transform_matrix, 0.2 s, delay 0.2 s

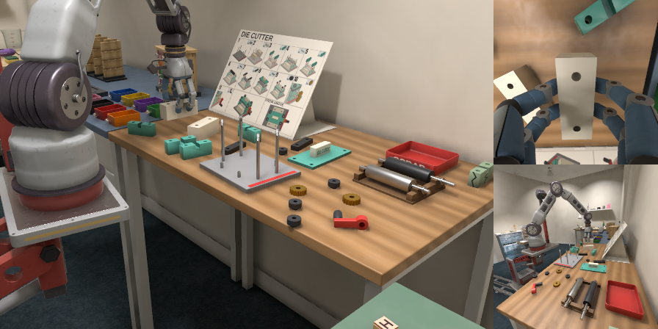R 701 369 898, 1 0 -100, -16 99 0, 33, tips 18 -23 146, 18 25 146, -18 25 146, -18 -24 146. Base. Camera 182 -938 1279, 46 80 -38, 87 -50 0
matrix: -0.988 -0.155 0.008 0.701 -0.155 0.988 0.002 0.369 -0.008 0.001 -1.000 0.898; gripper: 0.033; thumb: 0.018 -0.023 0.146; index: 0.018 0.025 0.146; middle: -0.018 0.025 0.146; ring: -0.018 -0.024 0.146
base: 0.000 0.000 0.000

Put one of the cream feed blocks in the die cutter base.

matrix: -0.999 -0.042 0.003 0.708 -0.042 0.999 0.005 0.336 -0.003 0.005 -1.000 0.944; gripper: 0.018; thumb: 0.018 0.010 0.128; index: 0.018 -0.022 0.118; middle: -0.018 -0.023 0.118; ring: -0.018 0.022 0.119
